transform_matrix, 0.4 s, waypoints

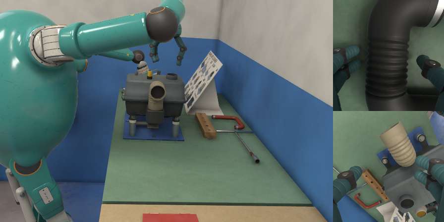R 405 -263 339, -1 0 -100, -49 87 1, 75, tips 0 -47 145, 12 45 147, -12 45 146. L 675 201 33, 34 -25 -91, -57 -82 1, 81, tips 0 50 146, 12 -48 146, -12 -48 147. Base. Camera -342 -1292 572, 56 76 -32, 82 -57 7
right matrix: -0.871 -0.490 -0.012 0.405 -0.491 0.871 0.000 -0.263 0.011 0.005 -1.000 0.339; gripper: 0.075; thumb: 0.000 -0.047 0.145; index: 0.012 0.045 0.147; middle: -0.012 0.045 0.146
left matrix: 0.745 -0.574 0.340 0.675 -0.517 -0.819 -0.249 0.201 0.421 0.010 -0.907 0.033; gripper: 0.081; thumb: 0.000 0.050 0.146; index: 0.012 -0.048 0.146; middle: -0.012 -0.048 0.147
base: 0.000 0.000 0.000

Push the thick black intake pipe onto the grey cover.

right matrix: -0.871 -0.490 -0.012 0.405 -0.490 0.871 0.000 -0.263 0.011 0.006 -1.000 0.339; middle: -0.012 0.046 0.146
left matrix: 0.745 -0.573 0.341 0.675 -0.517 -0.819 -0.248 0.202 0.422 0.008 -0.907 0.033; gripper: 0.070; thumb: 0.000 0.044 0.146; index: 0.012 -0.043 0.146; middle: -0.012 -0.043 0.147
